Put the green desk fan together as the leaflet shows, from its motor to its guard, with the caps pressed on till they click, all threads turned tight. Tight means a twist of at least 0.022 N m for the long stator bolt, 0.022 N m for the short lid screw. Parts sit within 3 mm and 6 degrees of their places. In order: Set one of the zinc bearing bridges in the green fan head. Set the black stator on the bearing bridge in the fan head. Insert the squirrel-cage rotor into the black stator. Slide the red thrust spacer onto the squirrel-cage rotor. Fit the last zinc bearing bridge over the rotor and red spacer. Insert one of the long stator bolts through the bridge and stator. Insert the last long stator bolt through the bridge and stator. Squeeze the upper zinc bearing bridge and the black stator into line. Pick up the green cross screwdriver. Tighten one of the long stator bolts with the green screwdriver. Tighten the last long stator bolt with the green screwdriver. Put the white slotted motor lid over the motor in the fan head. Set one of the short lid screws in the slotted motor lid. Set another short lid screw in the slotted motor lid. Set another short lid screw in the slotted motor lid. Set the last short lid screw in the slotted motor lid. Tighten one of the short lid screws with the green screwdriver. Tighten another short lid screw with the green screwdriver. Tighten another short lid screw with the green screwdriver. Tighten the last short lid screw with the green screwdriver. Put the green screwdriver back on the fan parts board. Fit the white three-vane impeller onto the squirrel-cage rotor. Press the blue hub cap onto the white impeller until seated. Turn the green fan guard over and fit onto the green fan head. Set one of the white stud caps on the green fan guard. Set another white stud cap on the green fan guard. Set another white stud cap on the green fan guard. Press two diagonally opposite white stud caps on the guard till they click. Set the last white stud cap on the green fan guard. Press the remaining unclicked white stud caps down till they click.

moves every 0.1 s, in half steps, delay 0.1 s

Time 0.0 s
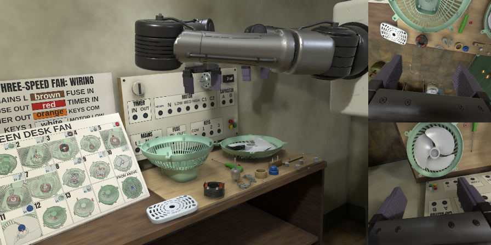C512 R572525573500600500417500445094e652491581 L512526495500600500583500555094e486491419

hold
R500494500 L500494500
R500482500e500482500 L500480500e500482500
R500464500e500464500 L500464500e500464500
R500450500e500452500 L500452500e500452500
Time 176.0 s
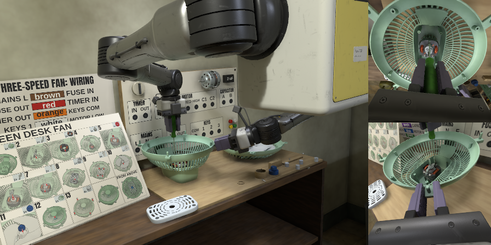C512 R522575512405526519520500598015e639531523 L485563524500600500597500524019e457497450

L500502500502624501500
L500502500500622500500e500498500
L500502500500622500500
L500502500500624500500
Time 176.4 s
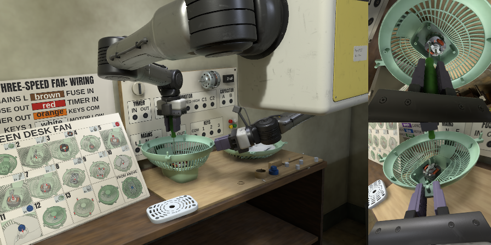C512 R522575512405526519520500598015e639531523 L485563524500600499580500440019e457497450

L500502500503624500500e499498502
L500502500501624498500
L500502500500624500500
L502502501502624501500e500500500
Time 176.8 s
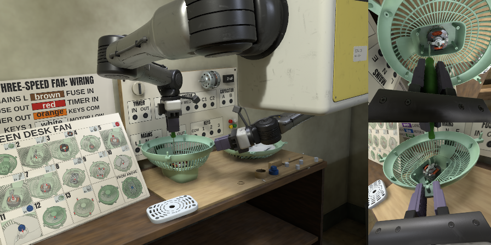C512 R522575512405526519520500598015e639531523 L485563524500600500502500400019e457497450

L500502500501624498500
L499502502501624498500
L502502501501624498500e500500500
L502502501500624500500
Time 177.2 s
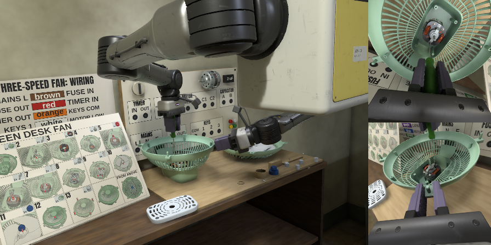C512 R522575512405526519520500598015e639531523 L485563524500600500424500435019e457497450

L502502501500616500500
L500502500501574498500
hold
L500502500501504498500
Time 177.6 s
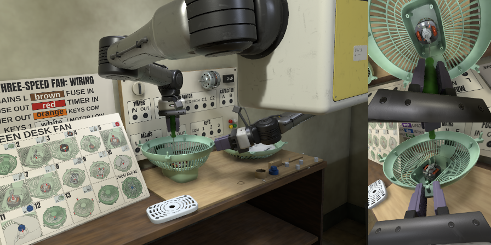C512 R522575512405526519520500598015e639531523 L485563524500600500400500496019e457497450

hold
hold
L502498501501494498500
L502494501501480498500e499490502
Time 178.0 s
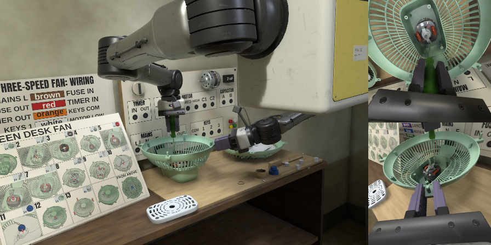C512 R522575512405526519520500598015e639531523 L485563524500600500400500496019e457497450

L502494501501442498500
L498496499500402500500
L498500499500382500500e500500503
L500500500499378502500
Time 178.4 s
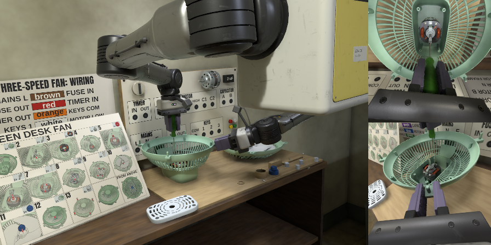C512 R522575512405526519520500598015e639531523 L485562524500600500420500440019e457496450

L502498501500378500500
L500500500500378500500e500498500
L498500499500376500500
L499498502500376500500
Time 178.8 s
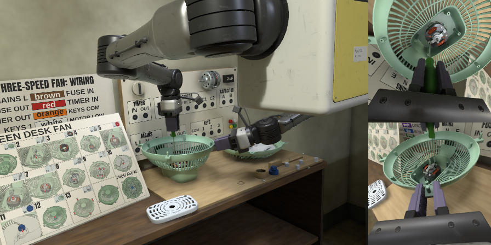C512 R522575512405526519520500598015e639531523 L485562524500600500496500400019e457496450

L500500500500378500500e500500500
L500500500500378500500
L500500500500378500500e500496500
L500500500500378500500
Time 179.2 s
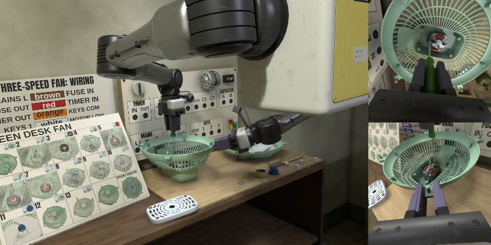C512 R522575512405526519520500598015e639531523 L485562524500600500575500434019e457496450

L500500500500378500500
L500500500500376500500e502500501
L500500500500376500500
L500498500500378500500e500496500
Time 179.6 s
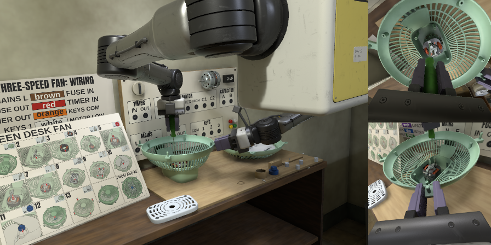C512 R522575512405526519520500598015e639531523 L485562524499600500599501516019e457496450

L500502500501378498500
L500500500501378498500
L500500500500378500500e500498500
L500498500500378500500
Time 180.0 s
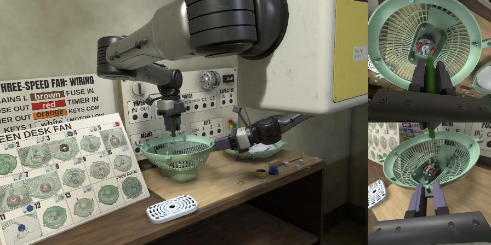C512 R522575512405526519520500598015e639531523 L485562524500600500550500586019e457497450

L500498500500378500500
L498500499500378500500e500498500
L500500500500376500500
L502500501500384500500
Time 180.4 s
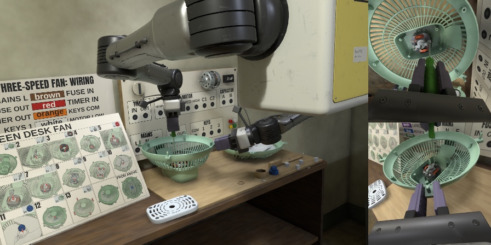C512 R522575512405526519520500598015e639531523 L485562524500600500465500594019e457496450

L500506500500426500500
L500508500500480500500
L500508500500546500500e502498501
L501504498500596500500e500494500
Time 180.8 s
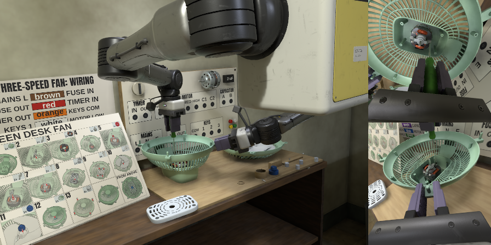C512 R522575512405526519520500598015e639531523 L485563524500600500448500585019e457497450

L501504498500620500500
L501504498500624500500
L500504500500624500500e500500500
L498504499500626500500
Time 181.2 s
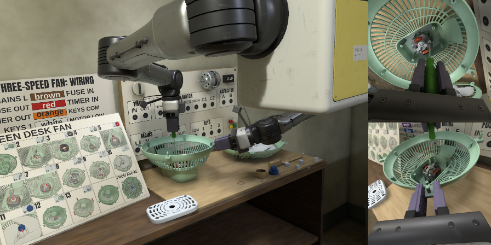C512 R522575512405526519520500598015e639531523 L485563524500600500531500595019e457497450

L500504500500626500500
L500504500500626500500e500500500
L500504500500626500500
L500504500500626500500
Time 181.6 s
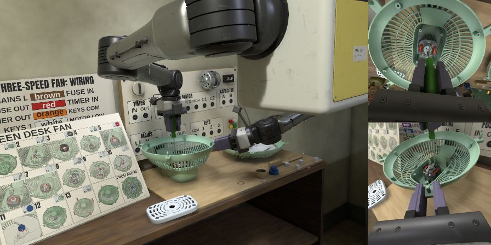C512 R522575512405526519520500598015e639531523 L485563524500600500594500535019e457497450

L500504500502626501500e500498500
L500504500502626501500
L500504500500626500500
L500504500500626500500e500500500
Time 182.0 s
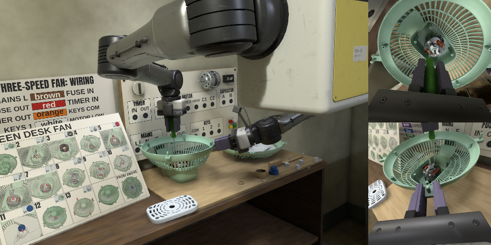C512 R522575512405526519520500598015e639531523 L485563524500600500586500449019e457497450

L500504500501626498500
L500504500501626498500
L500504500503624500500e497498498
L500504500503626500500
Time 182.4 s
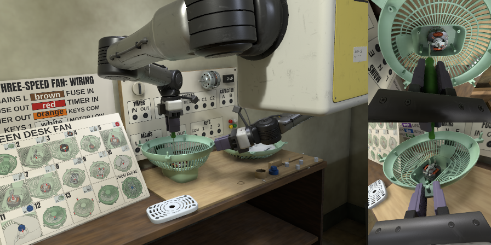C512 R522575512405526519520500598015e639531523 L485563524500600499514499401019e457497450

L500504500503626500500
L500502503502626501500e502500501
L500502503500626500500
L502502501501626498500
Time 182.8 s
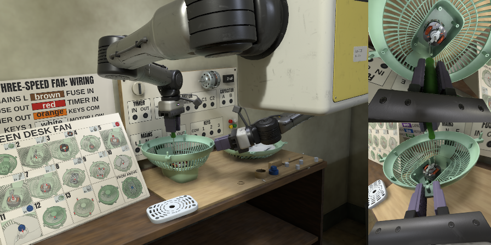C512 R522575512405526519520500598015e639531523 L485563524499600499431499427019e457496450

L500502500501624498500e497498498
L500502500501616498500
L500502500501574498500
hold
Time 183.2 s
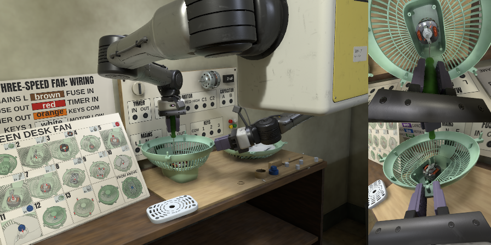C512 R522575512405526519520500598015e639531523 L485563524500600499400500494019e457497450

hold
L502502501500500500500
hold
hold
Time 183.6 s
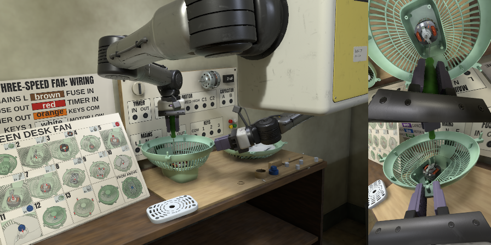C512 R522575512405526519520500598015e639531523 L485563524500600499400500497019e457497450

L500498500503494500500
L500496500503480500500
L500494500501442498500
L500498500500402500500e500494500
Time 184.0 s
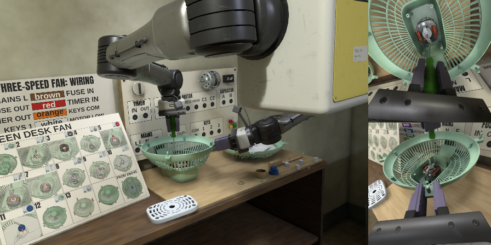C512 R522575512405526519520500598015e639531523 L485562524500600500402500478019e457497450

L500500500500382500500
L502498501500378500500
L500500500500378500500e500498500
L500500500500378500500
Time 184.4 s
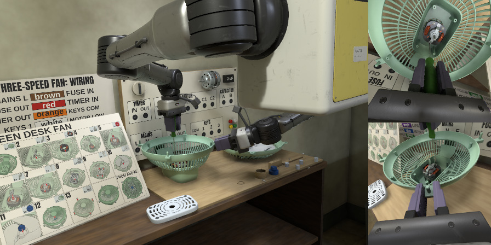C512 R522575512405526519520500598015e639531523 L485562524500600500453500411019e457496450

L500500500500378500500
L500500500500376500500e502498501
L498500499500376500500
L499498502500378500500
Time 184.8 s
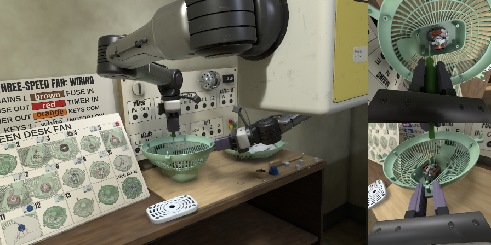C512 R522575512405526519520500598015e639531523 L485562524500600500539500408019e457496450

L500500500500378500500e502500501
L500500500500378500500
L500500500500378500500e500496500
L500502500500378500500
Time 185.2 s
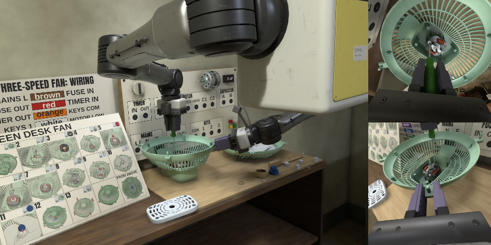C512 R522575512405526519520500598015e639531523 L485562524500600500596500472019e457496450

L500498500500376500500
L500500500501376498500e498500499
L498500499500378500500
L500498500500378500500e500496500
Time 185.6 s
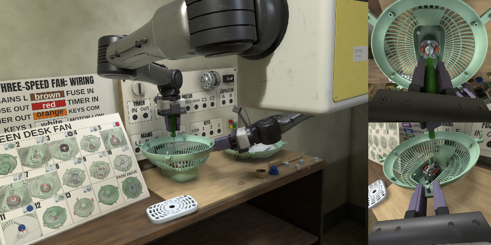C512 R522575512405526519520500598015e639531523 L485562524500600500583500557019e457496450

L500500500500378500500
L500500500500378500500e500498500
L500500500500378500500
L500498500500378500500
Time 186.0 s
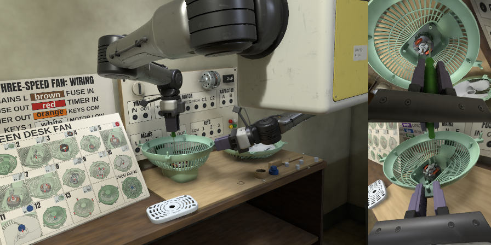C512 R522575512405526519520500598015e639531523 L485562524500600500509500600019e457496450

L500500500500378500500e498498499
L500502500500384500500
L500504500500426500500
L501506498500480500500
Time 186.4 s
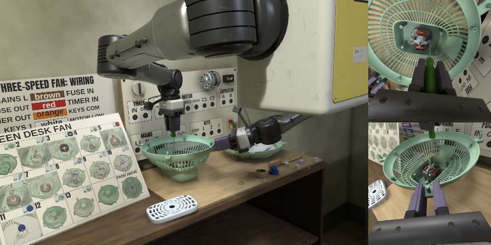C512 R522575512405526519520500598015e639531523 L485563524500600500438500579019e457497450

L500504500500544500500
L500502500500594500500e502498501
L500502500500620500500
L500502500502624501500
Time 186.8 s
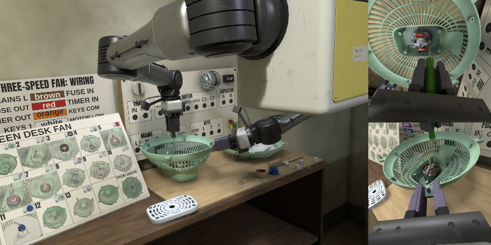C512 R522575512405526519520500598015e639531523 L485563524500600500488500599019e457497450

L500502500500624500500e500498500
L500502500500624500500
L500502500500624500500
L500502500500622500500e500500500
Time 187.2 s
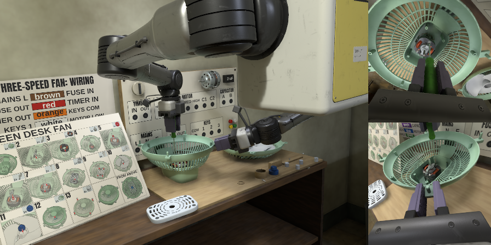C512 R522575512405526519520500598015e639531523 L485563524500600500570500571019e457497450

L500502500500622500500
L500502500500624500500e502496501
L500502500500624500500
L500502500500624500500
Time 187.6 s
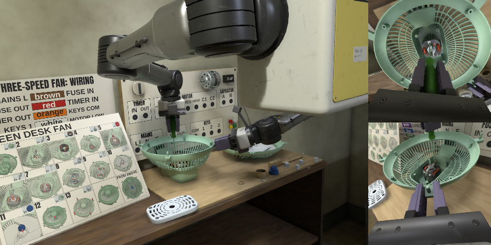C512 R522575512405526519520500598015e639531523 L485563524500600500600500491019e457496450

L500502500500624500500e500500500
L500502500501624498500
L500502500500624500500
L502502501502624501500e500500500
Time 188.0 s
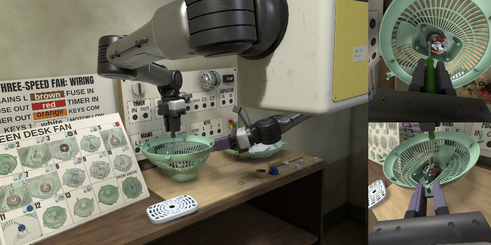C512 R522575512405526519520500598015e639531523 L485563524500600500555500417019e457497450

L502502501502624501500
L500502500501624498500e498498499
L500502500501624498500
L500502500501624498500
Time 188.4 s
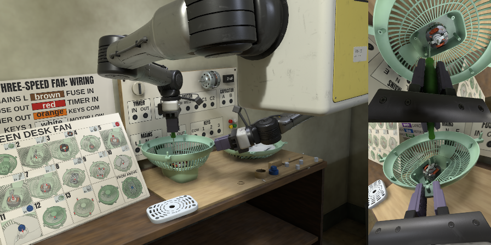C512 R522575512405526519520500598015e639531523 L485563524500600500469500405019e457496450

L502502501500624500500e502500501
L502502501501624498500
L502502501501624498500
L503502500501616498500e498500499
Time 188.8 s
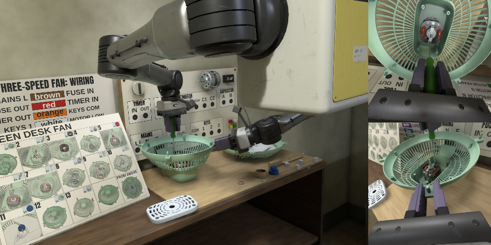C512 R522575512405526519520500598015e639531523 L485563524499600500407499464019e457497450

L503502500501574498500
hold
hold
hold
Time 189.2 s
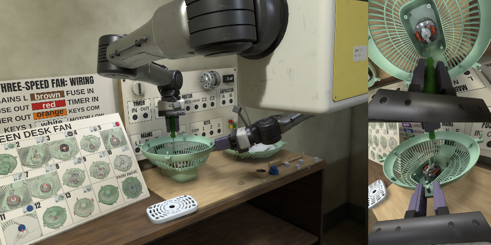C512 R522575512405526519520500598015e639531523 L485563524499600500400499496019e457496450

L502498501501494498500
L502496501501482498500
L502496501500442497500
L500498500498404499500e502500501
L500500500500384500500
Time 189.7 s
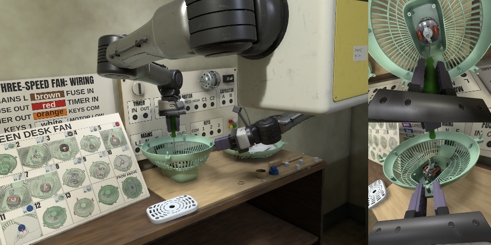C512 R522575512405526519520500598015e639531523 L485563524500600500405500469019e457496450

L500498500500380500500e500496503
L498500499500378500500
L500498500500378500500
L500500500500380500500e500498500
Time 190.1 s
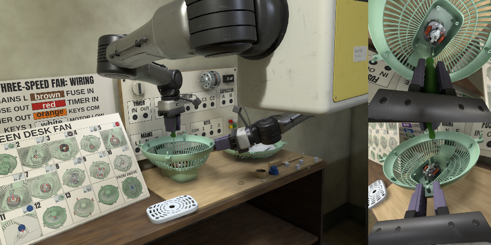C512 R522575512405526519520500598015e639531523 L485562524500600500462500407019e457496450

L500500500500380500500
L500500500500380500500
L500500500498378499500e502498501
L500500500500378500500
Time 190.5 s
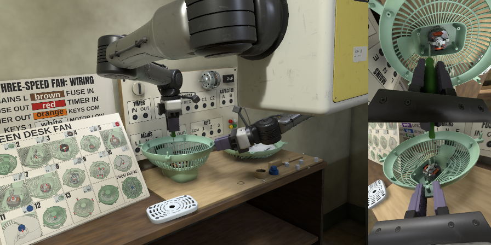C512 R522575512405526519520500598015e639531523 L485563524500600500546500411019e457496450

L500498500500380500500
L501500498500380500500e500500500
L500500500500378500500
L499500502500378500500e502496501
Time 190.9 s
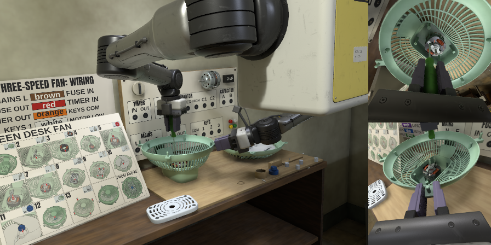C512 R522575512405526519520500598015e639531523 L485562524500600500598500479019e457496450

L500502500500380500500
L500500500500380500500
L500500500500380500500e500498500
L498498499500378500500
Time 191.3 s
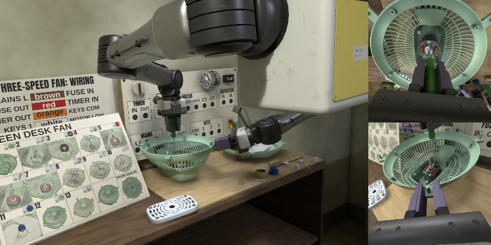C512 R522575512405526519520500598015e639531523 L485563524500600500579500561019e457496450

L500498500501378498500
L500500500501380498500e498500499
L500502500500380500500
L500498500500380500500
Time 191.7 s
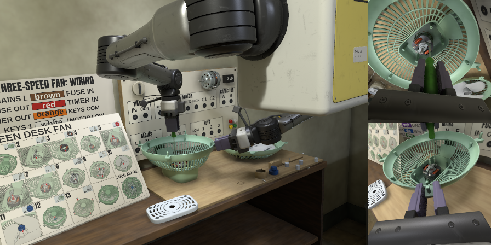C512 R522575512405526519520500598015e639531523 L485563524500600500504500600019e457496450

L500500500500386500500e500498500
L500500500500420500500
L502500501500458500500
L500500500500484500500
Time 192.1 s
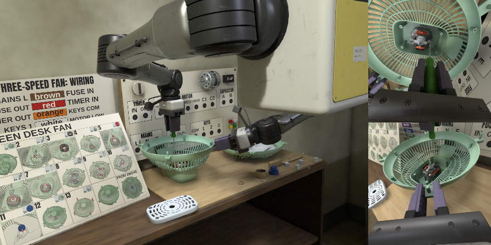C512 R522575512405526519520500598015e639531523 L485563524500600500440500580019e457496450

hold
hold
L498500499
L498502499
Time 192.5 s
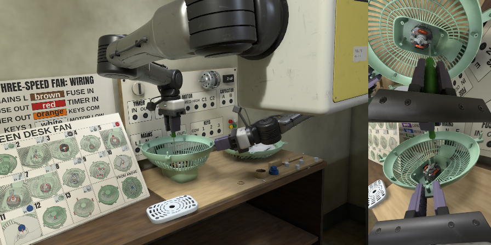C512 R522575512405526519520500598015e639531523 L485563524500600500437500578019e457496450

hold
L500504500500508500500
L500504500500550500500
L500502500500594500500e500498500
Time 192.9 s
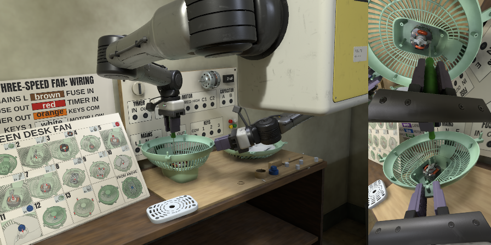C512 R522575512405526519520500598015e639531523 L485563524500600500448500586019e457497450

L501502498500618500500
L501502498500624500500
L501502498500624500500e500500500
L500502500500624500500
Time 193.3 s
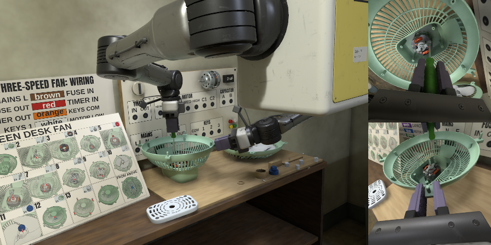C512 R522575512405526519520500598015e639531523 L485563524500600501532499595019e456496450

L500502500499624502500
L500502500499616502500e503498502
L498502499499574502500
hold
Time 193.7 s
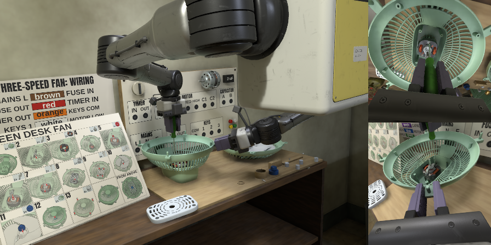C512 R522575512405526519520500598015e639531523 L485563524500600501588500547019e457496450

hold
L498502499499500502500
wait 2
L500502497499548502500
L500502497499598502500
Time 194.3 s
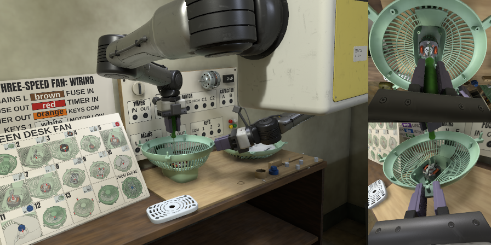C512 R522575512405526519520500598015e639531523 L485563524500600501591500542019e457496450

L498502499499622502500e502500501
L498502499497622500500
L498502499499624502500
L500502497499624502500e502496501
